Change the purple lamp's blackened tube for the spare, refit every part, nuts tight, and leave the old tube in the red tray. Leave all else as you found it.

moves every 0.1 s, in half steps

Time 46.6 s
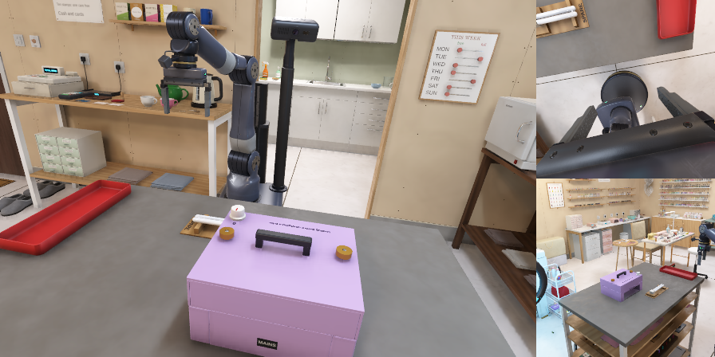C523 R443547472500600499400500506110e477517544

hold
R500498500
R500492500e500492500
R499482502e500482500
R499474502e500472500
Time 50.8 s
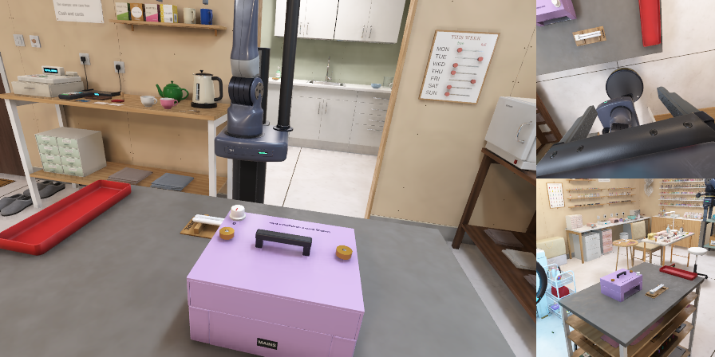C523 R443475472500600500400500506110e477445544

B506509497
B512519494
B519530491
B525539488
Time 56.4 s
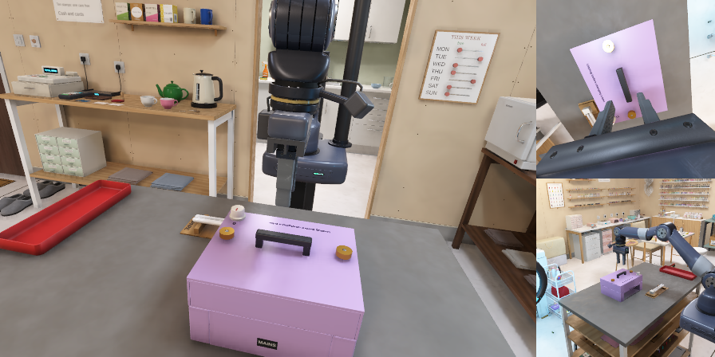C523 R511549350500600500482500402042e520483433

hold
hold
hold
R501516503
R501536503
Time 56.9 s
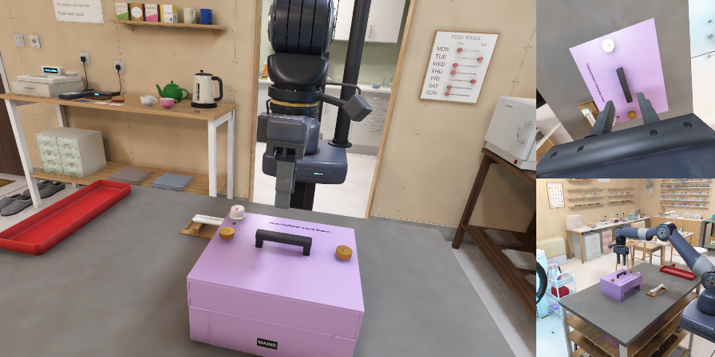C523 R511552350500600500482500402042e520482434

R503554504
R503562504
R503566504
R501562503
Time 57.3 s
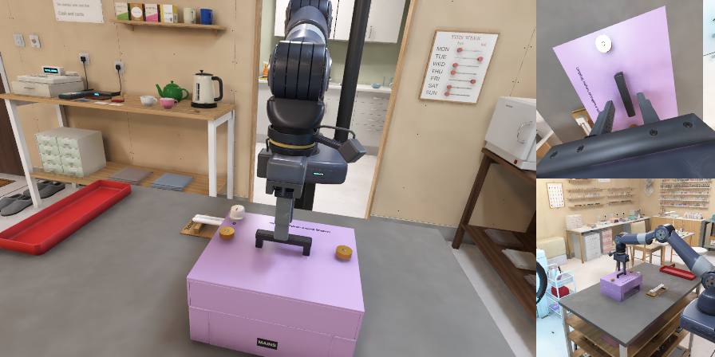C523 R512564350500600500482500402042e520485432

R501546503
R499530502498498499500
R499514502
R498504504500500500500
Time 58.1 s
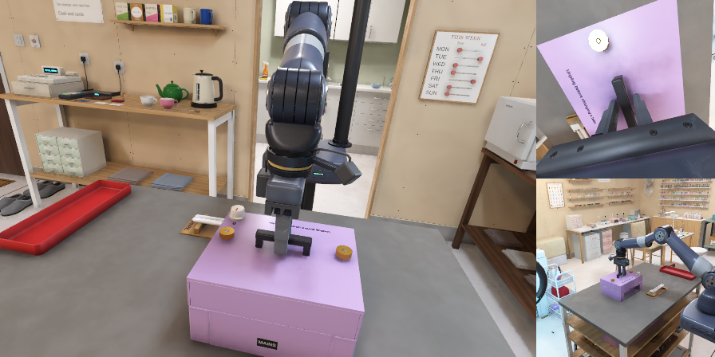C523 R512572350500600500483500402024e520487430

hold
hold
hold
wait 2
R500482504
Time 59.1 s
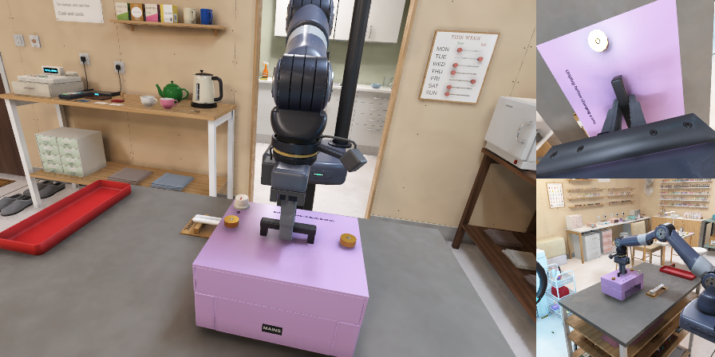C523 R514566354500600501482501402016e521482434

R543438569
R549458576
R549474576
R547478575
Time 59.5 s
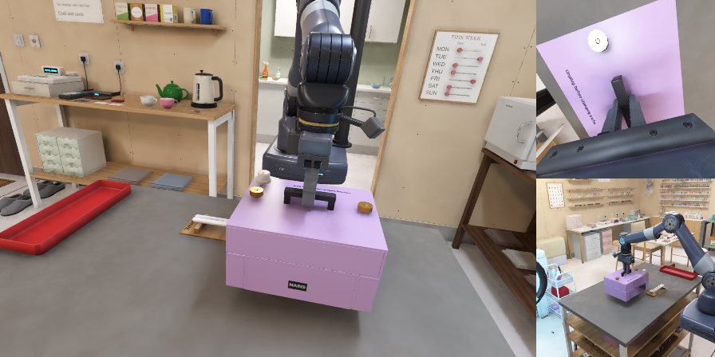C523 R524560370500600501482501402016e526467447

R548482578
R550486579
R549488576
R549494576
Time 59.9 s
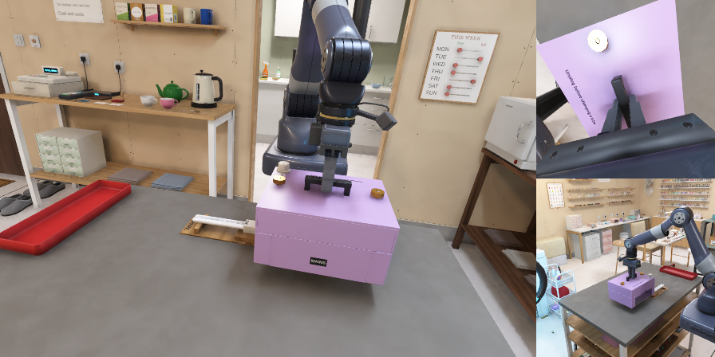C523 R535561386500600500482500402016e531459459

R547500575
R541506570
R534510557
R519512537
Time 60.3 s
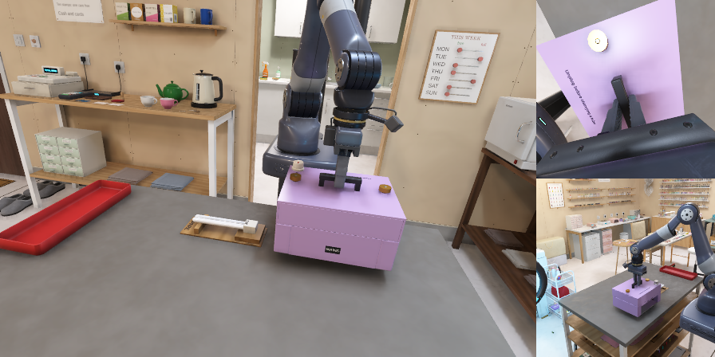C523 R544566401500600500482500402016e534455466

R509510518
R500500504
R499490502
hold
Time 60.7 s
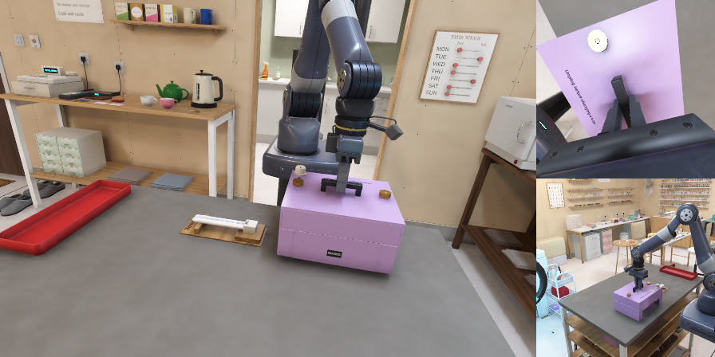C523 R545569403500600501482501402016e535455465

hold
R499488502
R497494501
R496498503
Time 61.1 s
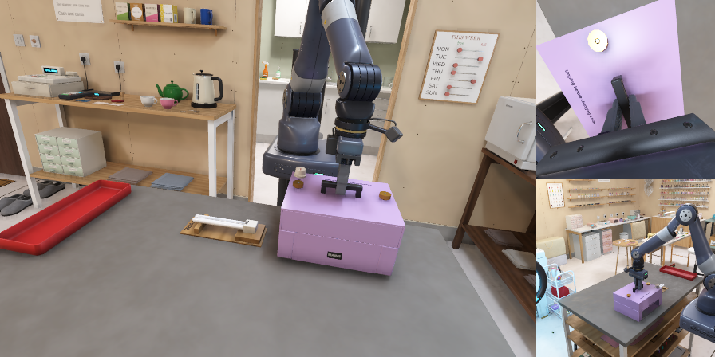C523 R545571402500600500483500402016e535455465

R498496504
R498496504
R499496502
hold
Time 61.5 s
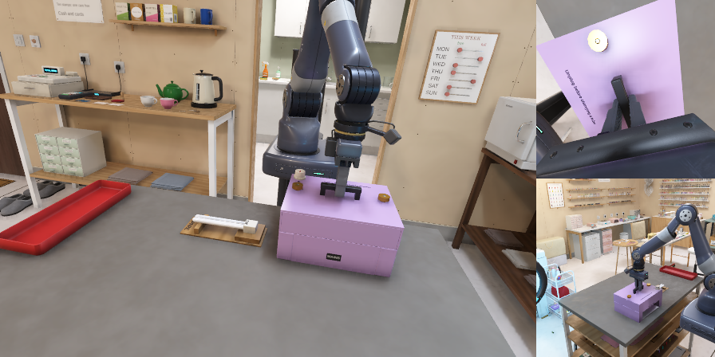C523 R545572403500600500482500402016e535456464

R498494499500500500500
hold
hold
R498498499
R498500499
R498502499
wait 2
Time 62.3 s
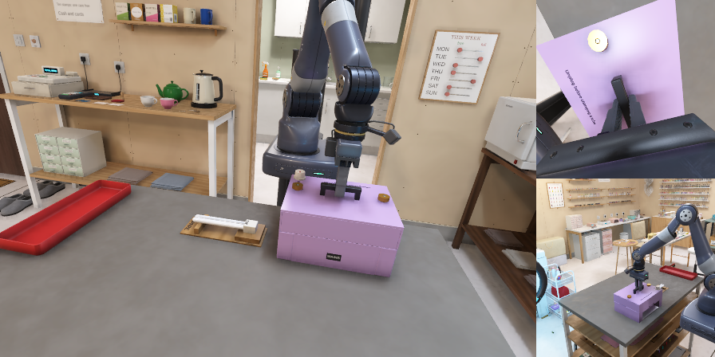C523 R545572403500600499482499402016e536456464

R498486499500500500500
hold
hold
hold
R498484504
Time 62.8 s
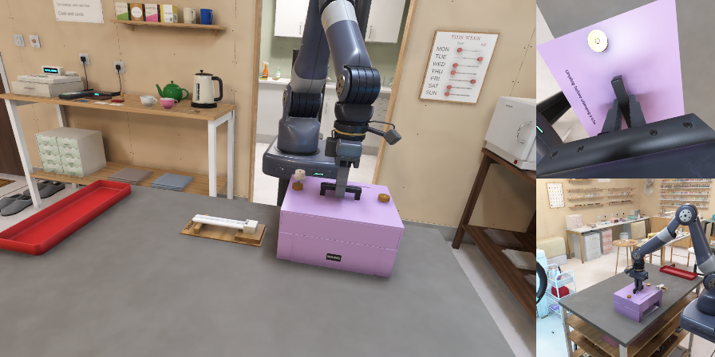C523 R545572403500600500482500402016e535456464

hold
hold
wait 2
R499498502500500500527
hold
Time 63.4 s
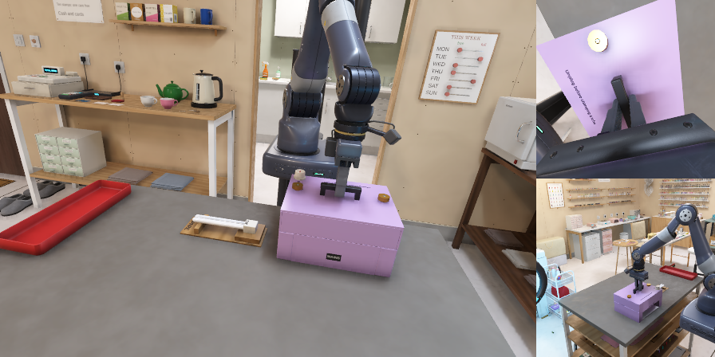C523 R545572403500600500482500402016e535456464

hold
hold
hold
hold
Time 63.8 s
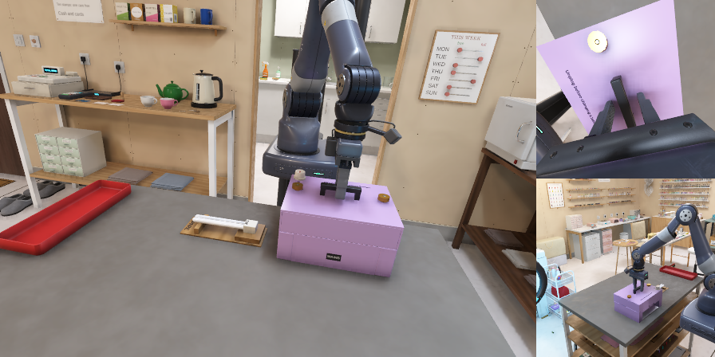C523 R545572403500600500482499402043e536456464

hold
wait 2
R499486502
R497470501500500500497
R497452501500502500500
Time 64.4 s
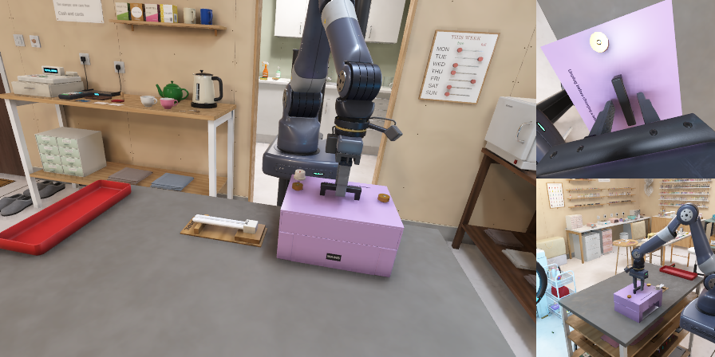C523 R545569403500600500482500402040e535455466

R492444507500506500500
R477450527500520500500
R458466548501538498500
R440482566501552498500
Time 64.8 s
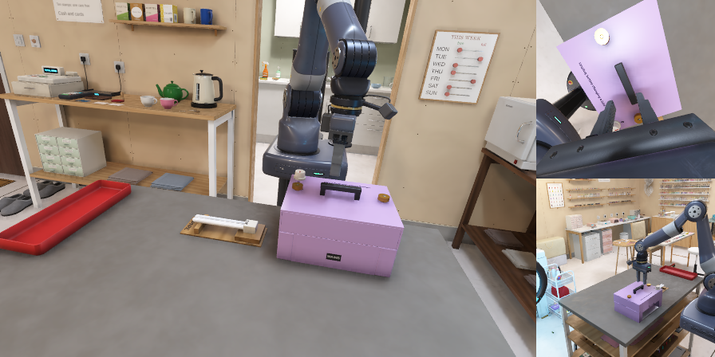C523 R541559408500600500468500405040e533450475

R433494574500560500500
R438500569499556502500
R447504561502550501500
R462502544502536501500
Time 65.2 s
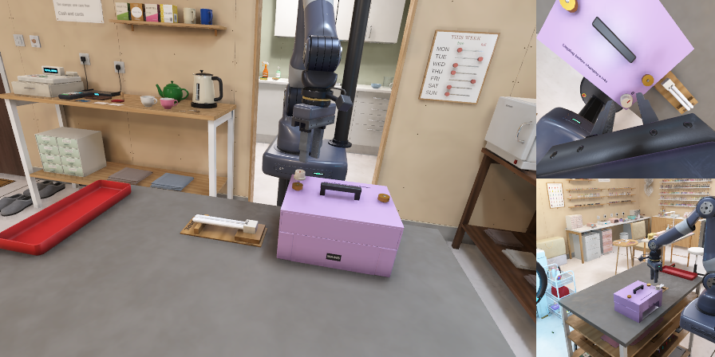C523 R528559422500600500432500426040e529447487

R475500528502522501500
R488498514500510500500
hold
hold
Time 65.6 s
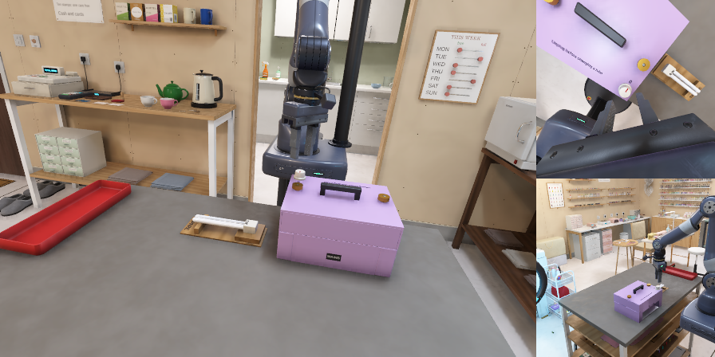C523 R524559426500600500425500434040e528446491

hold
hold
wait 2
R499500497
hold
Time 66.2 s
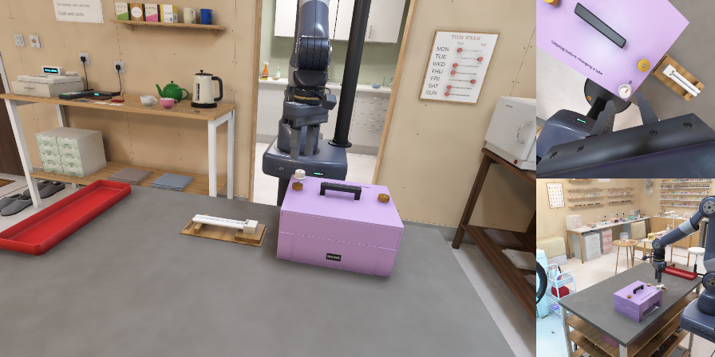C523 R525559426500600500425500434040e528446490

R500500500
hold
hold
R499516502
R500532504
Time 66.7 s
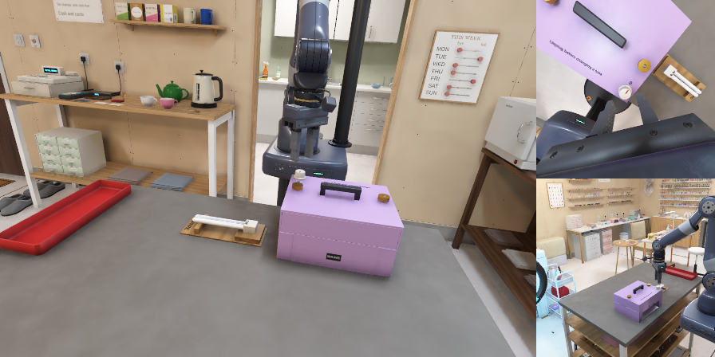C523 R525562426500600500425500434040e528447489

R500546504
R501550503
R501544503
R499530502
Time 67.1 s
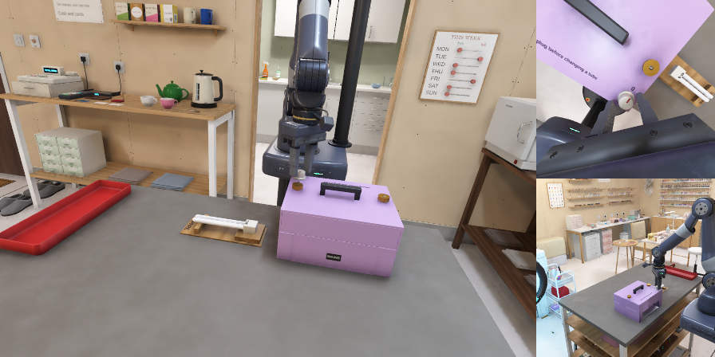C523 R525571426500600500425500434040e528448482

hold
hold
R499500502
R499500502500500500471
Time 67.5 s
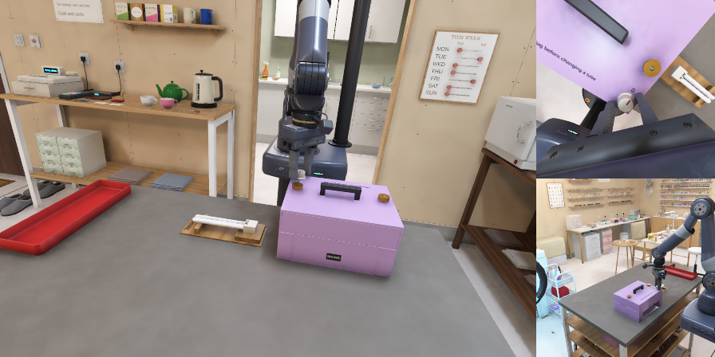C523 R525572426500600500425500434040e527449480

hold
hold
hold
hold
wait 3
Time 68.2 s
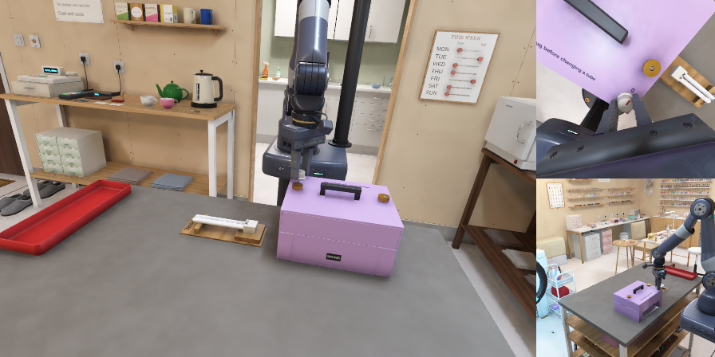C523 R525572426500600500425500434027e527449480

R500496500
R500492500
R500488500
R500482500
R499482502
R499494502
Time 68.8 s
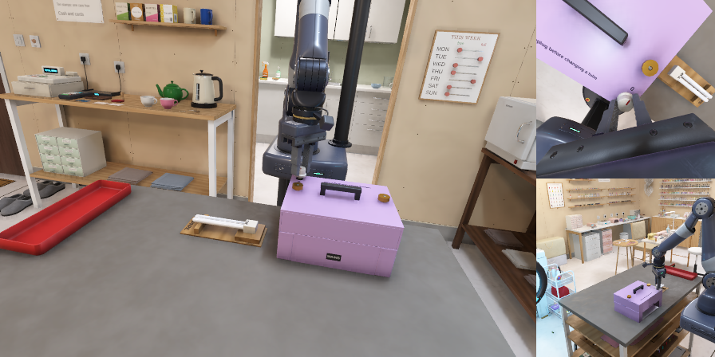C523 R525570426500600500425500434027e528448482

hold
hold
R497484501
R493470501500502500500
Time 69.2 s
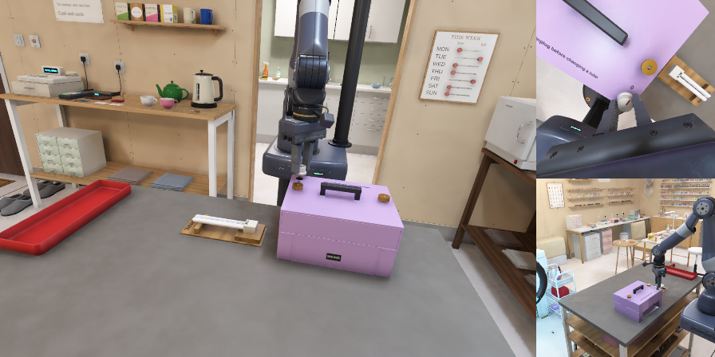C523 R525568426500600500425500434027e528448483

R470474503500510500500
R441490506500520500500
R414508506500526500500
R400520508502530501500
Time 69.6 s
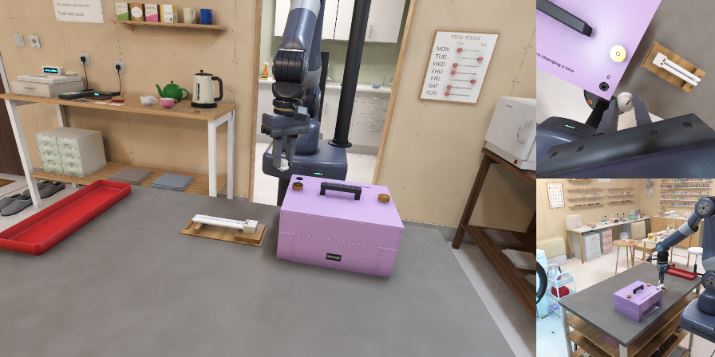C523 R514566427501600500417500444027e525448485

R393528508501534503500
R391532507499534502500
R394536507499534502500
R394538507499534502500
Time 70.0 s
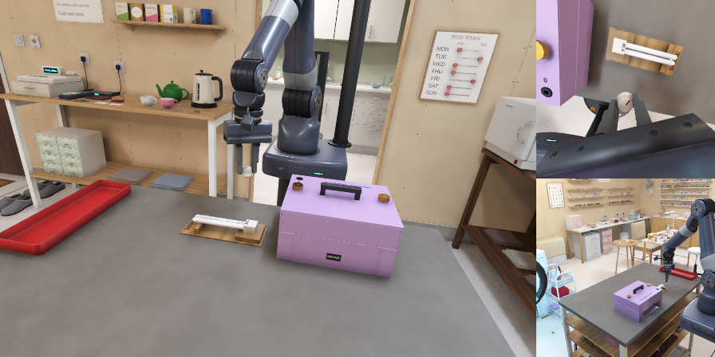C523 R488574428500600500405500469027e515451478

R395540507501532503500
R395540507502532501500
R398542507500532500500
R398544507499532502500
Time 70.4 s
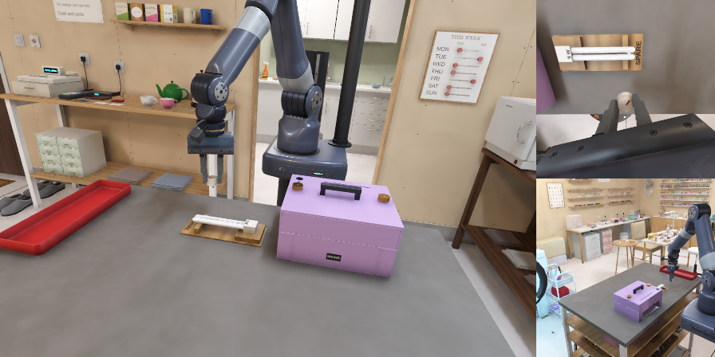C523 R466583429501600500400501493027e500457471

R400548508499532502500
R404550508499530502500
R416550507499526502500
R435548505501522503500
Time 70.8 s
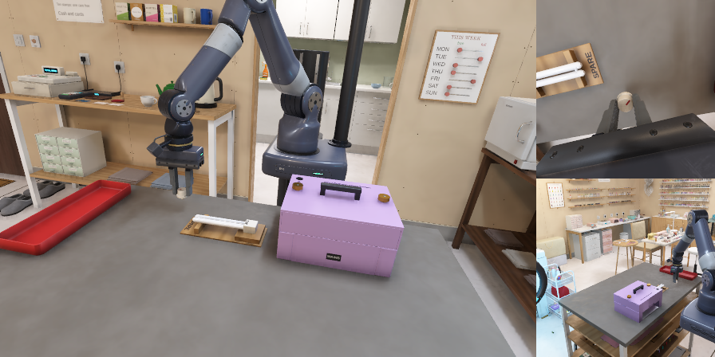C523 R446593431501600500401501514027e485467466

R462542503
R486532502500504500500
R497518501
hold
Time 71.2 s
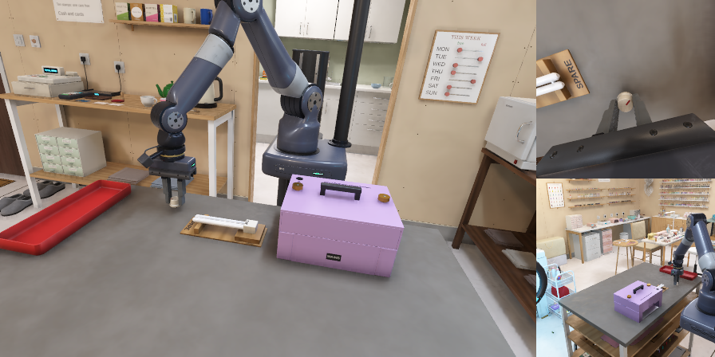C523 R443599431500600500402500517027e479473464

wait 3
R502498501
R504498502
hold
hold
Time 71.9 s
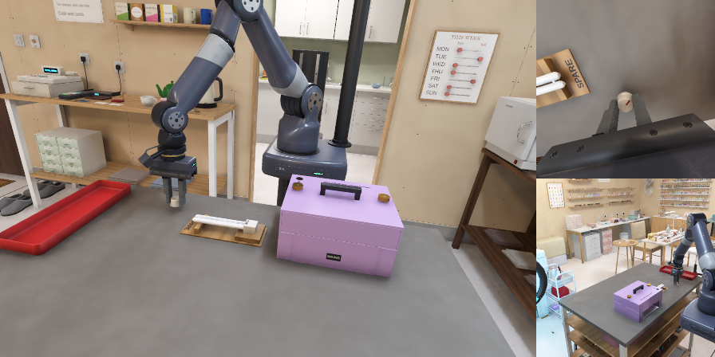C523 R443599431500600500402500517027e480473464

hold
R500500500
R500502500
R502504501
R502506501
R502506501
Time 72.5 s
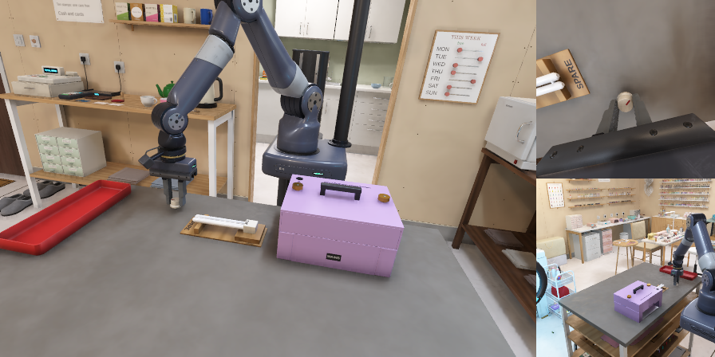C523 R443600431500600500402500517027e479473463

R502506501
R501504503
R502498501
hold
R500500500
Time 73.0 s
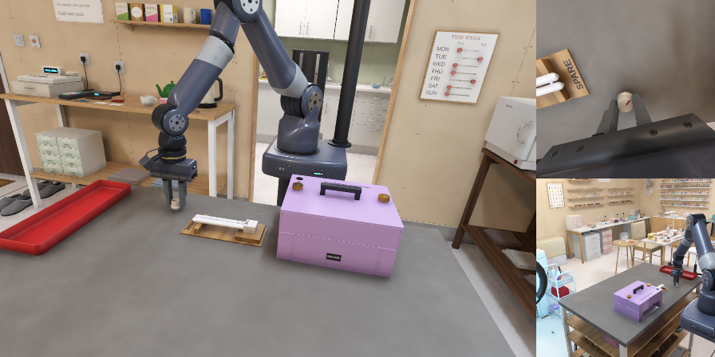C523 R443601431500600500402500517027e479473463

R499500502
hold
hold
R502498501500500500513
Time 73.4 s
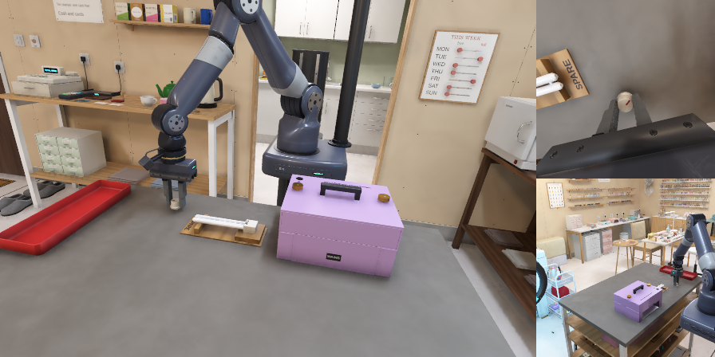C523 R443601431500600500402500517027e479474463

hold
hold
hold
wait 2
R499480502
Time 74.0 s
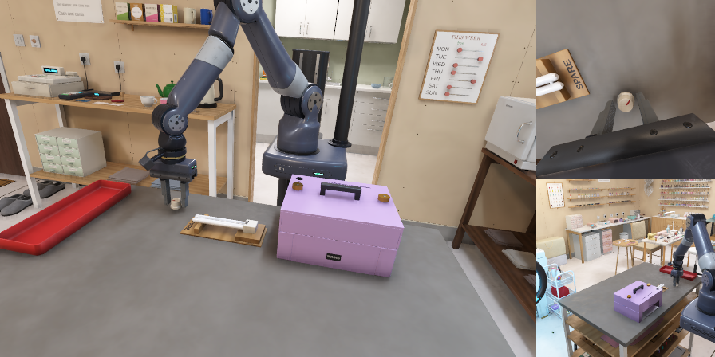C523 R443601431500600500402500517040e479473463

R502462501499502502494
R507454499499506502500
R518456496500516500500
R539458490500536500500
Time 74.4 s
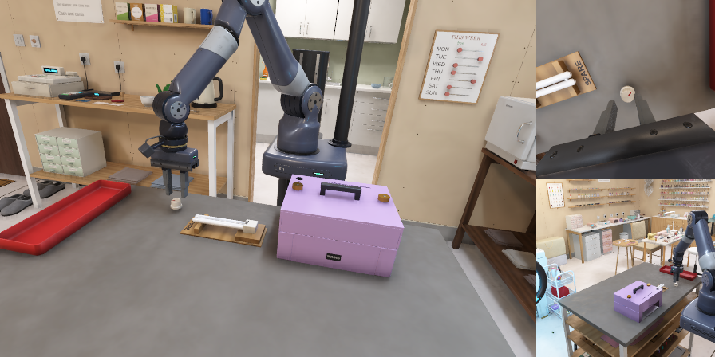C523 R445592430500600500403500523034e484468466

R562460484500556500500
R582462479500574500500
R590464476500584500500
R596466475500590500500
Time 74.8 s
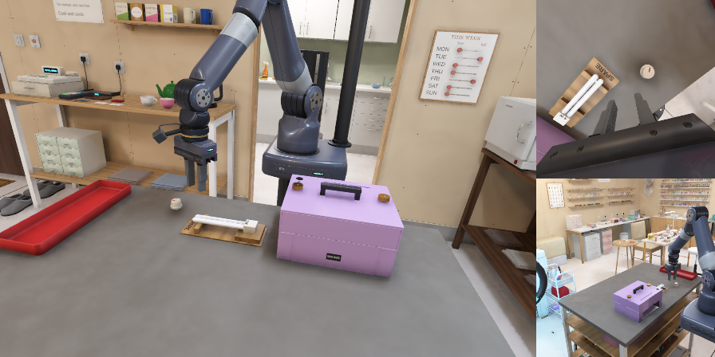C523 R459585426499600500421500562034e496461468

R596468475500590500500
R597468473500592500500
R596470475498592499500
R596470475498590499500
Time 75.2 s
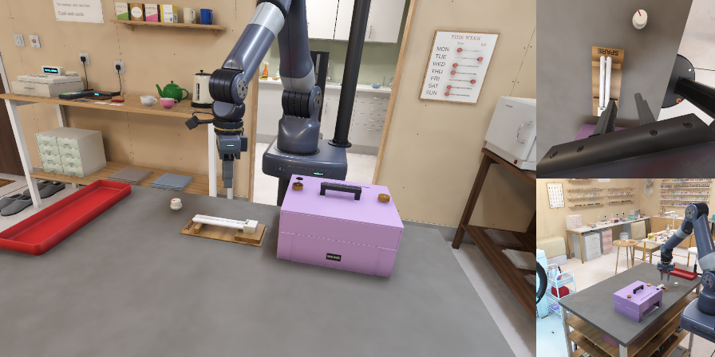C523 R482577420499600500485500599034e509456469

R596468475501590498500
R596468475501590498500
R597468473498592499500
R591468475498588499500
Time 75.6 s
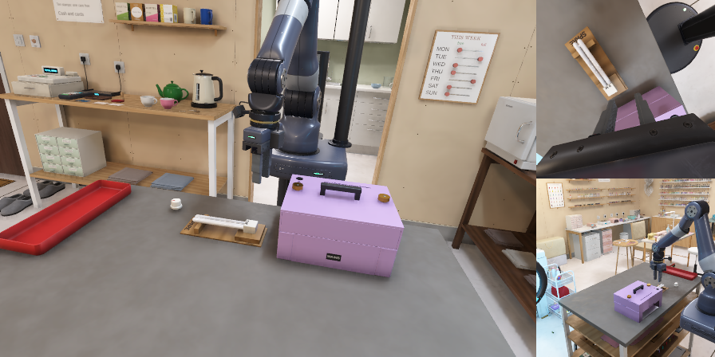C523 R503571414500600500550500587034e519452472

R586466476500584500500
R575468480500572500500
R559470485498558499500
R539472490498540499500
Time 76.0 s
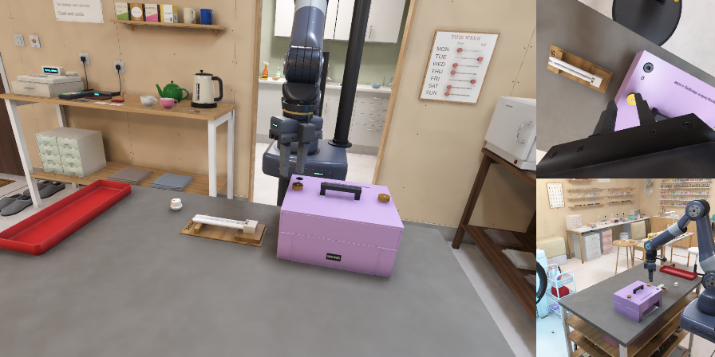C523 R518565410499600500585500553034e526451474

R522476496500522500500
R510486498
hold
hold
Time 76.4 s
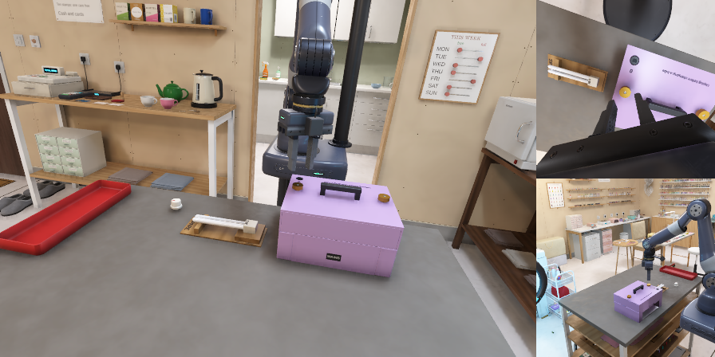C523 R523561409499600500591501540034e527450476

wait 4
R496500503500502500500
hold
hold
hold
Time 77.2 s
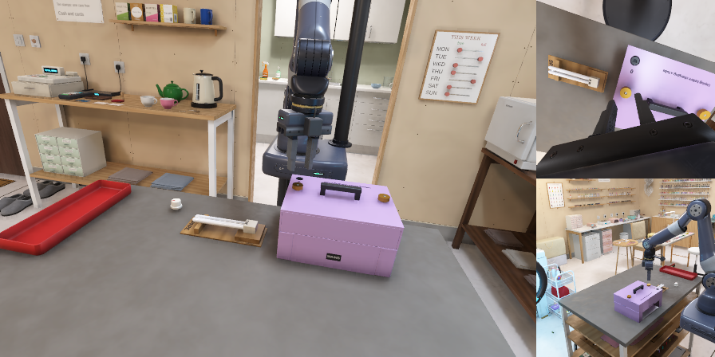C523 R522561409499600500592500540034e527450476

R497514501
R497530501
R497544501
R498548504
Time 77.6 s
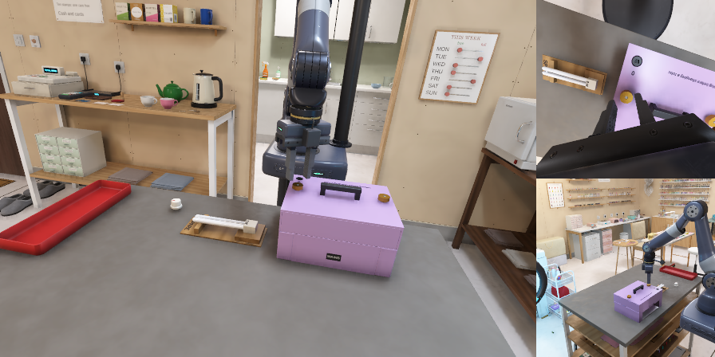C523 R522568409499600500592500540034e526452472

R498542504
R499528502
hold
R499504502
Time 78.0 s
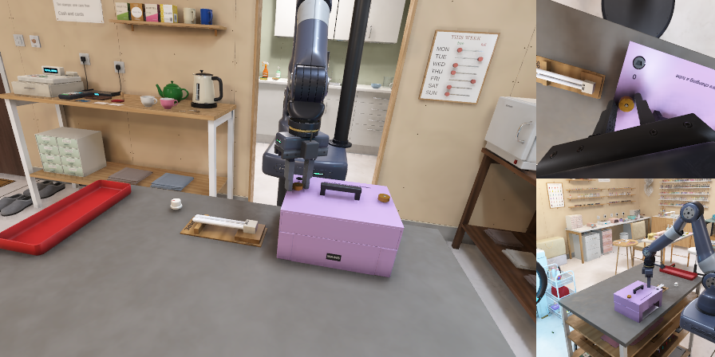C523 R522573410499600500592500540034e526454467

hold
R499498502500500500475
hold
hold
